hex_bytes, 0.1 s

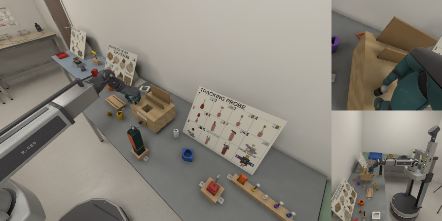R -222 588 692, -4 100 1, 96 3 28, 9, tips 15 28 122, 15 67 123, 6 36 86, -8 32 78, -18 33 70. Base. Camera 756, -4 70 71, 100 6 0

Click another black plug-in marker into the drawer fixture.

7FC805771800800800E7F800800800800800800800800800800800800800800800800800800
